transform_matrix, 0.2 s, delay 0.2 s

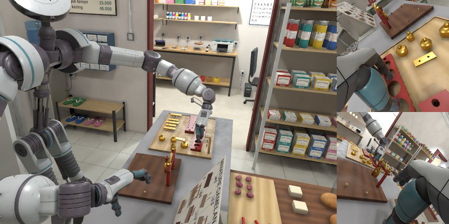R 620 -355 994, 22 43 -87, 37 79 49, 119, tips 21 -14 152, 30 130 154, 6 130 154. L 758 320 888, 0 0 -100, -3 100 0, 30, tips 21 -23 153, 22 -93 155, 9 -54 89. Base. Camera 909 -969 1620, -24 88 -41, 96 28 4
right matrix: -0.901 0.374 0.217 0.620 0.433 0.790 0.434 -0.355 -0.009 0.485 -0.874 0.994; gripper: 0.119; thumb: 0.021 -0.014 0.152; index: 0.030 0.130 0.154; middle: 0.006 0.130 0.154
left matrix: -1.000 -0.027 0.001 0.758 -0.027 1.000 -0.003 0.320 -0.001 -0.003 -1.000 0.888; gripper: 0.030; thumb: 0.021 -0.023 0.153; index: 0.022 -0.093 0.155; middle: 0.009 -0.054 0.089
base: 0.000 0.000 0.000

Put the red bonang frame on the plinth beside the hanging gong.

right middle: 0.006 0.130 0.155
left matrix: -1.000 -0.026 0.001 0.759 -0.026 1.000 -0.001 0.321 -0.001 -0.001 -1.000 0.902; gripper: 0.015; thumb: 0.023 -0.051 0.146; index: 0.025 -0.064 0.148; middle: 0.009 -0.054 0.084
